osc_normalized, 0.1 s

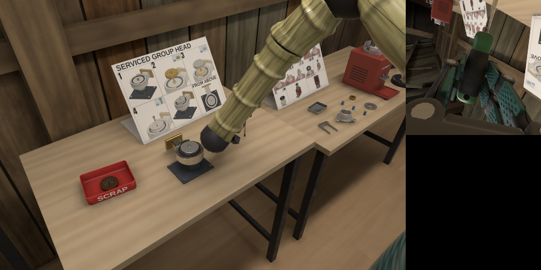R 843 -104 162, 67 -74 -6, 74 67 1, 33. Camera 77 317 704, 74 -26 -62, -34 -94 -2

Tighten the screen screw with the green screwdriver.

[0.000, 0.000, 0.000, 0.089, 0.075, -0.003, 0.48]
